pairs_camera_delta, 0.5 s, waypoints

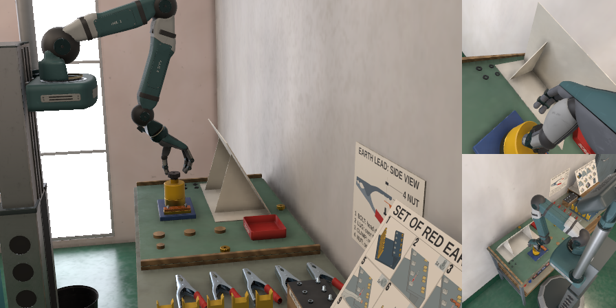R -190 55 1950, 2 97 25, 93 -10 35, 50, tips 13 11 125, 24 76 126, 6 76 126. Base. Camera 685, -1 -97 -25

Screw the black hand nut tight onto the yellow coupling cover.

position x=-8 y=+9 z=-31 rotation rx=+0.2 ry=+4.6 rz=+1.2 grip=-7 thumb thumb_x=+3 thumb_y=+7 thumb_z=+0 index index_x=+0 index_y=+0 index_z=+0 middle middle_x=+0 middle_y=+0 middle_z=+0 | base forward=+0 left=+0 turn_left=+0.0
